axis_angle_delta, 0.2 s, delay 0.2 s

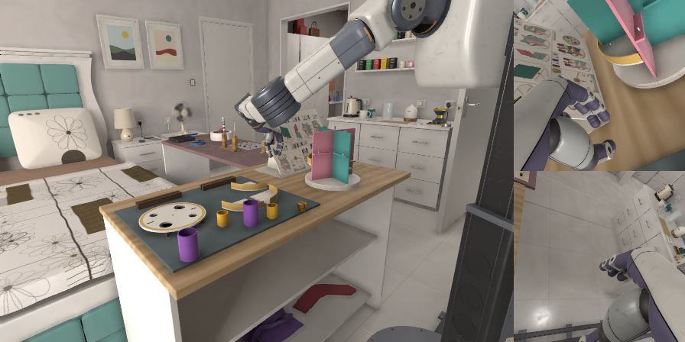R 370 -390 542, 0 0 -100, 100 0 0, 96, tips 15 -12 123, 21 106 124, 4 106 125, -13 107 122, -28 104 102. L 497 404 139, 4 -7 -100, -54 84 -9, 23, tips 15 -28 124, 24 -66 126, 7 -65 125, -10 -40 66, -21 -39 60. Base. Camera -580 678 403, 94 -18 -29, -19 -98 -3

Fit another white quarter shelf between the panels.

right position: 0.0 0.0 0.0; rotation: -1.00 -0.01 0.08 0.1
left position: -3.2 6.6 -2.5; rotation: 0.07 0.07 1.00 30.8; gripper: 2.3; thumb: 0.0 0.0 0.0; index: 0.0 0.0 0.0; middle: 0.0 0.0 0.0; ring: 0.0 0.0 -0.1; little: 0.0 0.0 0.0
base: 0.0 0.0 0.0
